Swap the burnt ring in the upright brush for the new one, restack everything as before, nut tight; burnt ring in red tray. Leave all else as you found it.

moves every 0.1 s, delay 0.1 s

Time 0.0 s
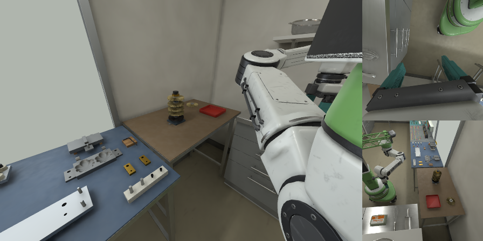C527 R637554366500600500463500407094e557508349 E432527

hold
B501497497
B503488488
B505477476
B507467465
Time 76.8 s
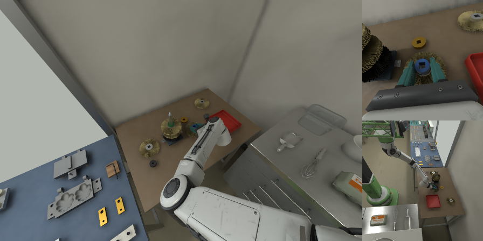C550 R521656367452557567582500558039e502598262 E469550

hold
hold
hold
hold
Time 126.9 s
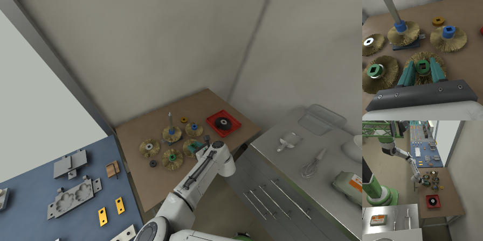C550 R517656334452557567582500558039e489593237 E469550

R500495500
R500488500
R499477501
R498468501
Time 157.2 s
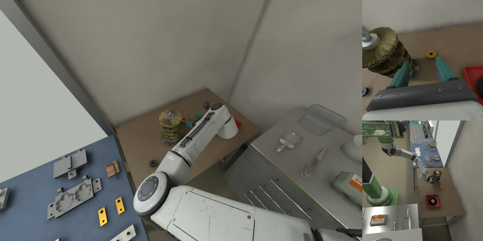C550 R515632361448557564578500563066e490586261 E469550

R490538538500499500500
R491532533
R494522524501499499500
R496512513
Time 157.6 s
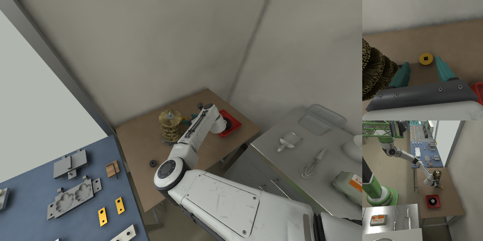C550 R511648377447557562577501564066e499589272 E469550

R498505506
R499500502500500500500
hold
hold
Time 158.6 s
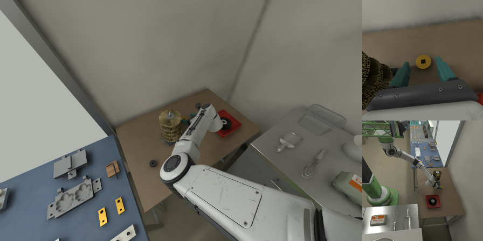C550 R510652381447557562576500565066e501590275 E469550

R489516513500500500460
R490514511500500500460
R493509508500500500460
R496504504
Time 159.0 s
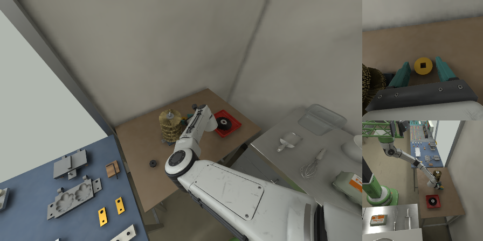C550 R506658386447557562576500565066e505590279 E469550

R499501501500500500460
R500500500500500500460
R500499500500500500490
R500499500500500500490
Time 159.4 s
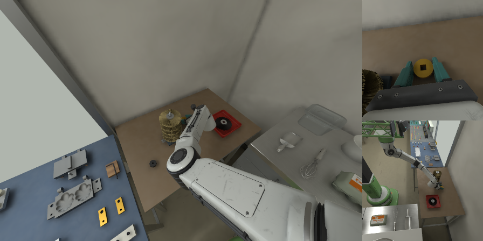C550 R505659387447557562576500565049e505590280 E469550

R500499500500500500490
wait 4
R500492500
R500483499
R501469497
R502457494500501500500
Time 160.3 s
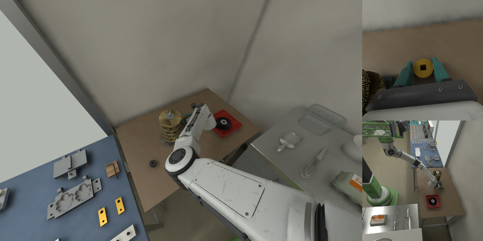C550 R504656387447557562576500565049e504589280 E469550

R501449489
R502447485500501500500
R503446483500502500500
R503446483
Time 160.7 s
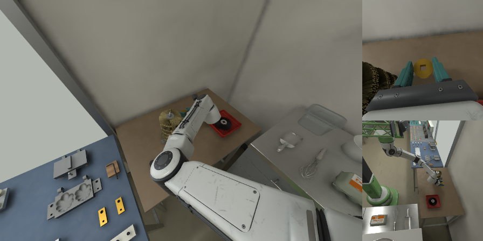C550 R505636383448558563577500564049e495583275 E469550

R503446483500502501500
R501447482500502501500
R496450479500502500500
R489454476500502500500
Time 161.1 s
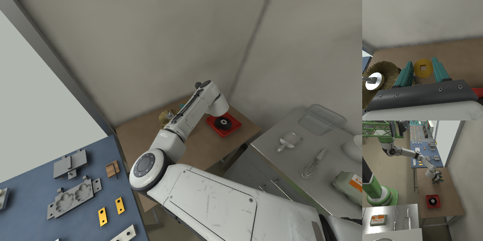C550 R507613375449557564579500562049e486575270 E469550

R480465472500502500500
R471478470500502500500
R465492470500502500500
R463502472
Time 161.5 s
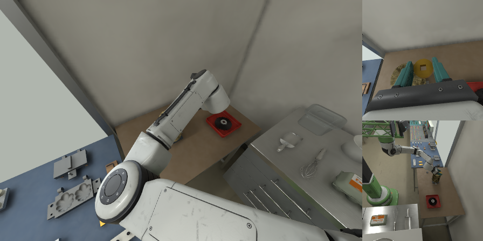C550 R499599364452558566581500559049e476567258 E469550

R471506480500501500500e493501463
R482505488
R492502494
hold
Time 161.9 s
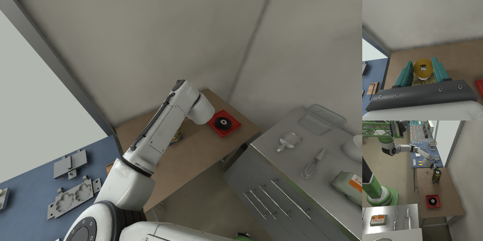C550 R487600355453558567582500558049e473567243 E469550

hold
hold
R500504500
R500510500501500500500
R500517500
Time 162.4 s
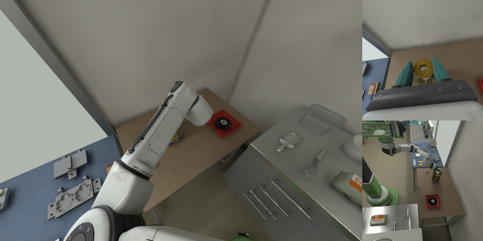C550 R486601354453558567582500558049e473567242 E469550

R501520500
R501518500
R500513500
R500506500
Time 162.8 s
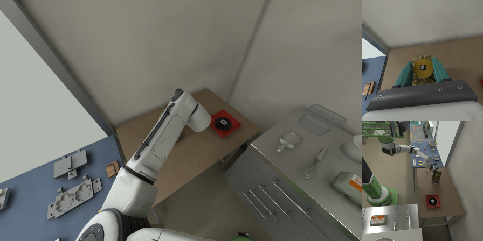C550 R486609354453557567582500558049e474571241 E469550

hold
hold
R500500500500500500517
hold
hold
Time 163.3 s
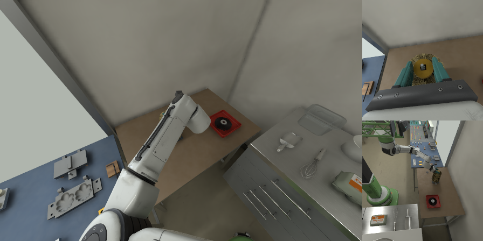C550 R486611355453557567582500558049e475572241 E469550

hold
hold
hold
R502497497
R505493492
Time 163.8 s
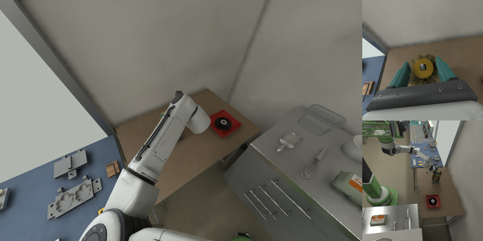C550 R486611355453557567582500558066e475572241 E469550

R510489483497500498500
R514485472493499495500
R513488464485496489484
R508498457474493480500e492483501
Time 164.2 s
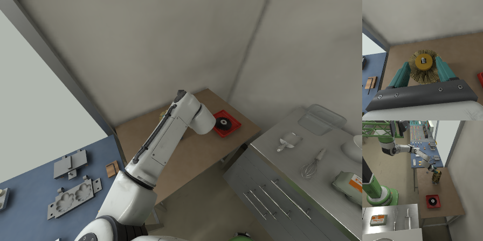C550 R490607347454561564581500558066e473569238 E469550

R501506456471486475500
R494514460476475476500
R487522468484464480500
R481529475491456485500
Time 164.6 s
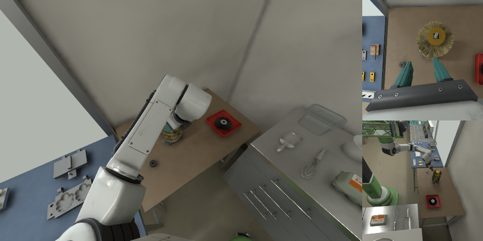C550 R490608330469591529567499574050e471565239 E469550

R478533479495452489500e507514501
R478533481497451491500e504508498
R478532482499452492500e504508495
R478533483501452492500e508517491
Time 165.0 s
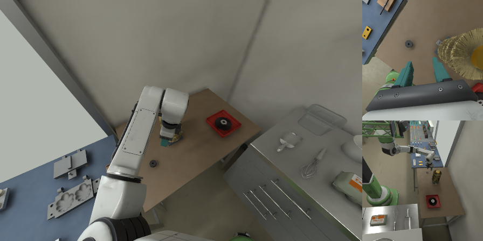C550 R482621320477597502505499600050e475572239 E469550

R478533484503451492500
R479532485504451493500
R479531486505452494500
R479531487506454495500
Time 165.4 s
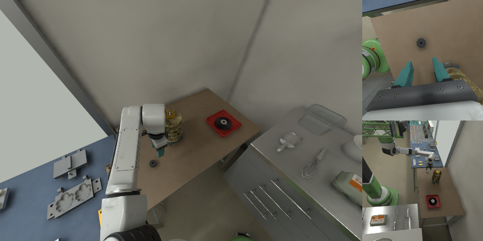C550 R472635314492599494438500578050e480581235 E469550

R481527489506460497500
R487518493505471498500
R492510496503483499500
R496504498501493500500
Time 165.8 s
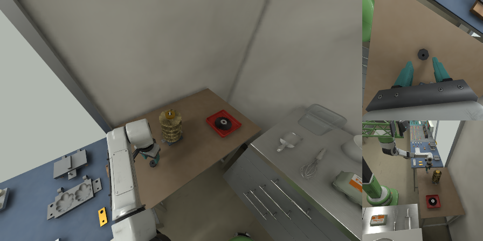C550 R465647309500600499405500531050e487591230 E469550

hold
hold
hold
hold
R501506500
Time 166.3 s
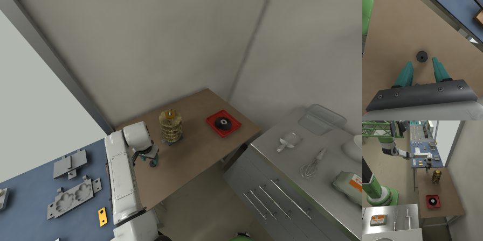C550 R464648308500600500403500525050e488592229 E469550

R501514500
R501523500e504504500
R500527500500500501460
R501524499500500501460
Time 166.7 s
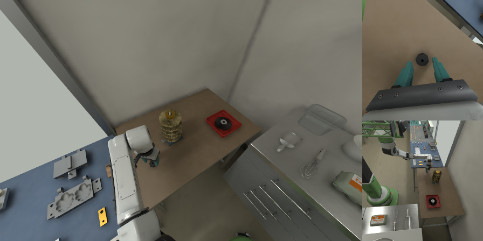C550 R464655308500600500403500525050e489593229 E469550

R501517500500501500460
R500509500
R500503500
R500500500500500500460
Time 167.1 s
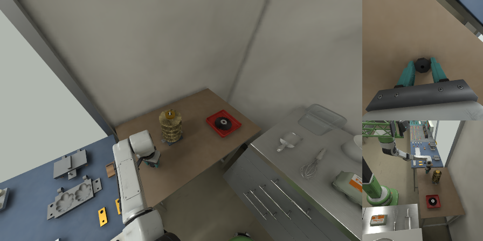C550 R464661308500600500403500526037e491595230 E469550

hold
hold
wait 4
Re496495498
Re487486497
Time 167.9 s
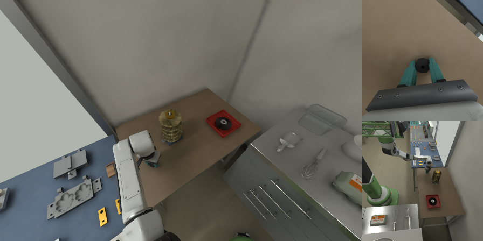C550 R464661308500600500403500526035e491595230 E469550

Re481479497
Re480476498
R501499500e480474500
Re481473501
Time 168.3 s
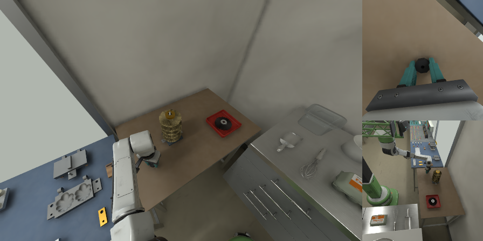C550 R464661308500600500403500526035e484588230 E469550

Re482473503
Re485476505
hold
hold
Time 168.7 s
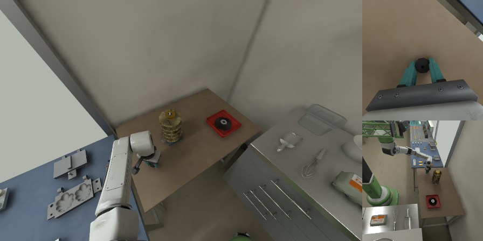C550 R464661308500600500403500526035e477577231 E469550

R500500500
hold
hold
R500492500
R501482501500498500500
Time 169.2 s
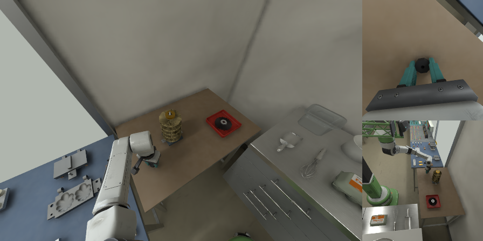C550 R464662308500600500403500526035e476576231 E469550

R503467505500490500500
R506456510500480500500e491483502
R510451518500467500500e492484510
R514452525500456500500e495489518
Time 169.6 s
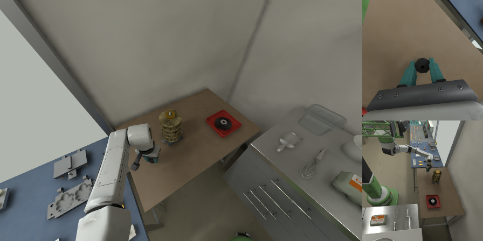C550 R465649311500600500401500511035e474571230 E469550

R516453528500451500500e497491523
R515452528500449500500e497490525
R515452528500449500500e498490527
R515452528500449500500e499489529
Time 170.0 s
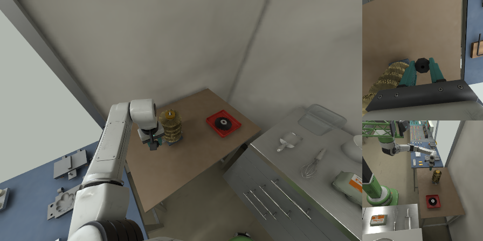C550 R471628322499600500416499445035e472567239 E469550

R516452528500449500500e500486530
R516454529501449500500e502486532
R516461530501449500500e505489534
R517471531500448500500e504483534
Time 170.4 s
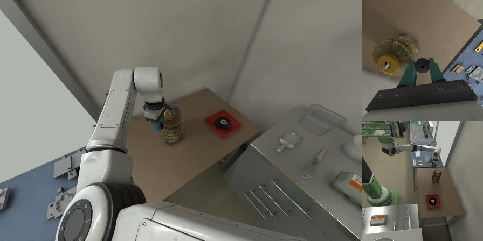C550 R478608334499600500476500403035e472561252 E469550

R518486533500449500500e507486534
R518500533501453500500e512497532
R514509527501465500500e512504524
R509510517501477500500
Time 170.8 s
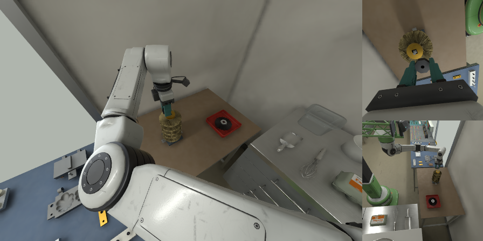C550 R485601348500600500547500412035e476557267 E469550

R504505508501489500500
hold
R501500500500500500500
hold
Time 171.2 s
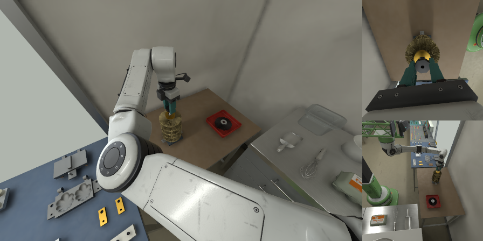C550 R488604353500600500564501423035e478558271 E469550

hold
hold
R498503500
R497506500500499499500
R498508499
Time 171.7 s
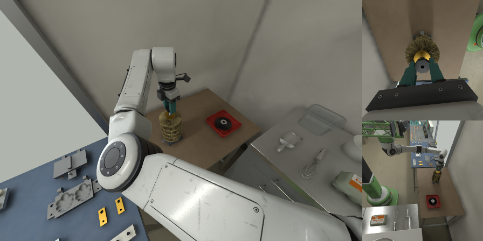C550 R487604353500600500564500423035e478558271 E469550

R500508499
R500509500
R500508500
R500505500
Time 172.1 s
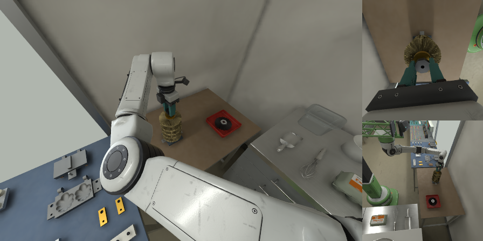C550 R487608352501600500565500424035e479561271 E469550

hold
hold
R499501500500521501500
R499501500500543501500e497492500
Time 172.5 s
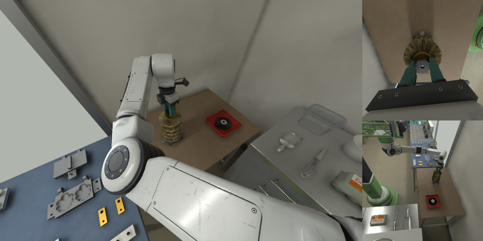C550 R487609353501600500562500422035e479561271 E469550

R499501500500552500500
R499501500500553500500
R499501500500553501500e496490499
R499501500500553500500
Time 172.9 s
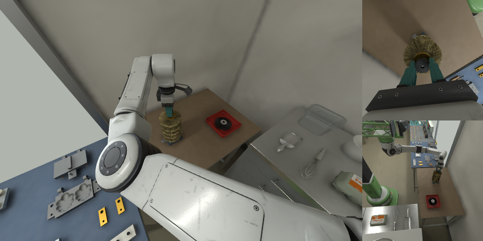C550 R487609353501600500493500400035e478558271 E469550

R499501500500553500500
R499501500501553500500e497493499
R499501500501553500500
R499501500500553500500
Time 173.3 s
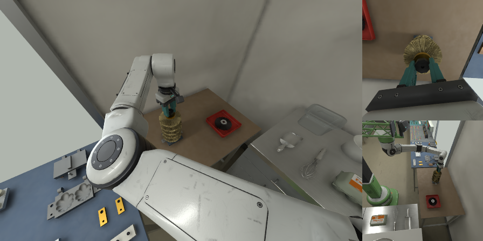C550 R487609353500600499425500434035e477554271 E469550

R499501500500553500500e498493499
R500501500501553500500
R499501500501554500500
R499501500500554500500e498494498
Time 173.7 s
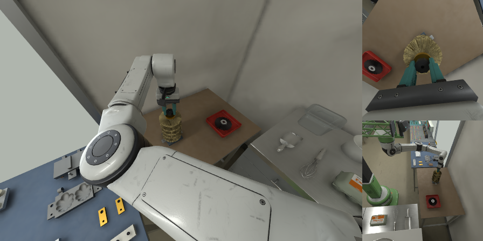C550 R487609353500600500400500505035e476552271 E469550

R499501500500553500500
R499501500500553500500
R499501500500553499500e498493498
R499501500500553499500
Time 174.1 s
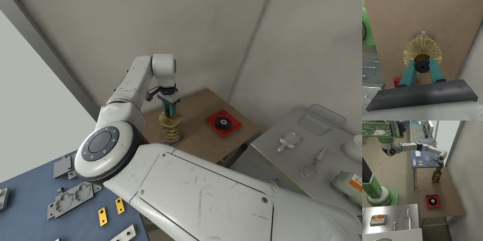C550 R487609353500600500432500574035e475550271 E469550

R499501500500553499500
R499501500500553500500
R499501500500553500500e499495500
R499501500500553500500
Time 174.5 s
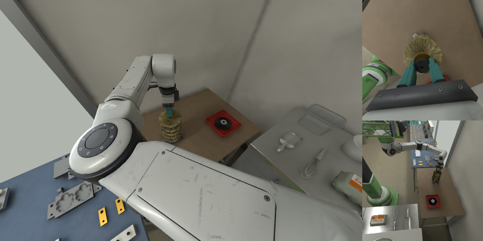C550 R487609353500600500503500600035e475548271 E469550

R499501500500553500500
R499501500500553500500e499495500
R499501500500553500500
R499501500500550500500
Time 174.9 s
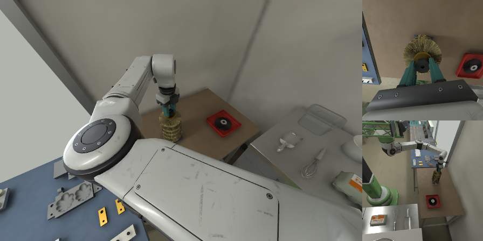C550 R487609353500600500572500570035e474545271 E469550

R499501500500532500500
hold
hold
hold
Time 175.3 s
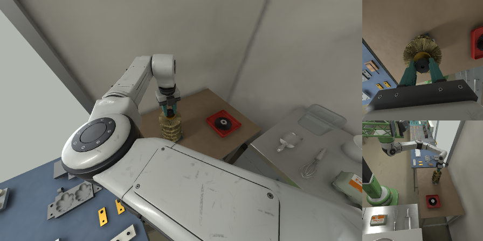C550 R487609353500600500592500538035e474545271 E469550

R499501500500500500512
hold
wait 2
R501500499
hold
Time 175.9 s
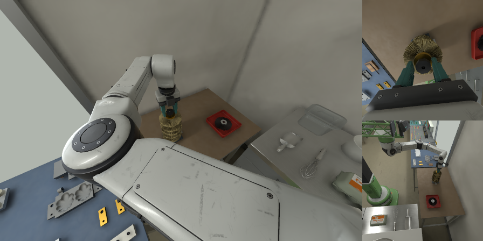C550 R487610353500600500592500538047e474545271 E469550

R500500500500489500500
R500499500500468500500e500499501
R501499500500452500500
R500499500500447500500
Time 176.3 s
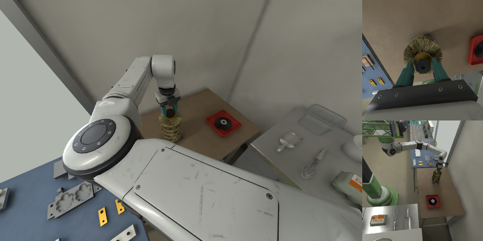C550 R487610352500600500582500557047e474545271 E469550

R500500500500447500500e501503501
R500500500500447500500
R501500500500447500500
R500500499500447500500e501505501
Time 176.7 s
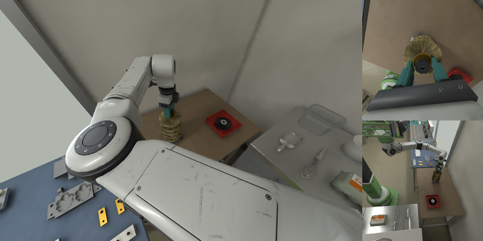C550 R487610353500600500519500598047e475547271 E469550

R500499500500447500500
R500499500500447500500e501503501
R501500500500446500500
R500500500500446500500e501504500
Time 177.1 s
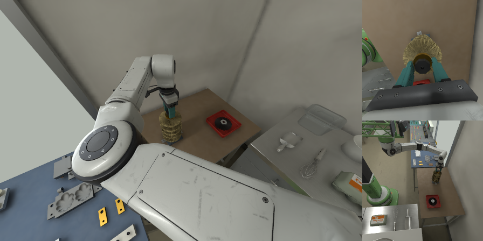C550 R487610353500600500444500583047e475549271 E469550

R500500499500447500500
R500499499500447500500
R500499500500447500500e501505500
R500500500500447500500
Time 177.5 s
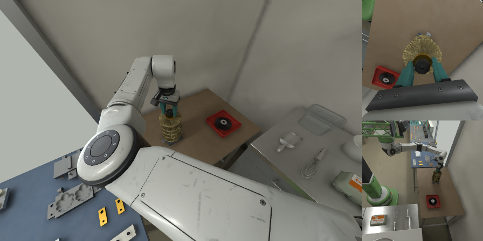C550 R487610352500600500402500519047e476552270 E469550

R500500500500447500500e502506501
R501500500500447500500
R501499500500446500500e502505501
R501500500500446500500
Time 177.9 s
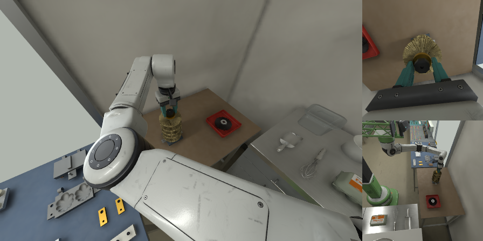C550 R487610353500600500417500444047e476554271 E469550

R500500500500447500500
R500500500500447500500e502506500
R500499500500447500500
R500499499500447500500
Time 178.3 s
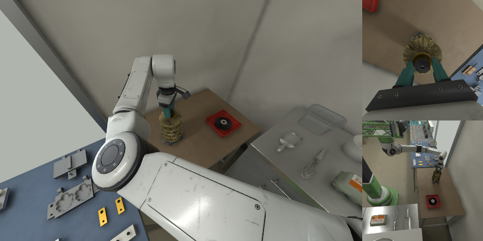C550 R487610353500600500481500402047e477557271 E469550

R501500500500447500500e503508500
R500500500500447500500
R500500500500447500500
R500500500500446500500e504509500
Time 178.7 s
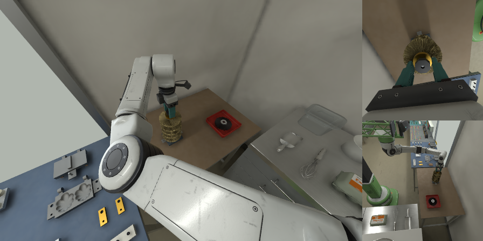C550 R487610353500600500556500417047e479560271 E469550

R501500499500458500500
R500499500500479500500
hold
hold
